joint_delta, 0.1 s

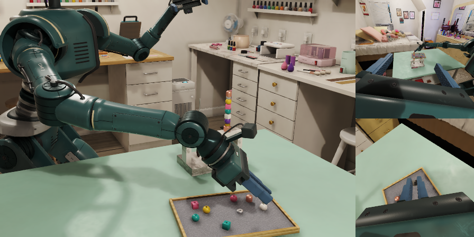R joints 64 56 -64 55 -99 37 -6, 673 -510 68, 74 1 -67, 0 -100 -1, 13. L joints 48 55 1 94 -51 82 -49, 450 288 421, 27 -96 -10, -95 -24 -22, 110. Torso joints 303. Base. Camera 569 -1219 470, -11 94 -32, 99 11 0

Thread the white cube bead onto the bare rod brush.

R507561493636464529577496 B500500500
